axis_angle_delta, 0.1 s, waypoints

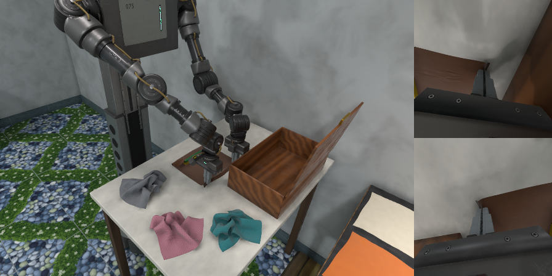R 544 -34 18, 1 -6 -100, -100 -1 -1, 2. L 543 156 18, 0 0 -100, 100 1 0, 2. Base. Camera 1098 -664 822, -55 61 -57, 72 69 4

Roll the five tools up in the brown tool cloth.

right position: -0.6 -0.2 2.2; rotation: -0.26 0.91 -0.33 0.6; gripper: 0.5
left position: -0.5 0.0 2.2; rotation: -0.32 0.95 -0.03 0.7; gripper: 0.0
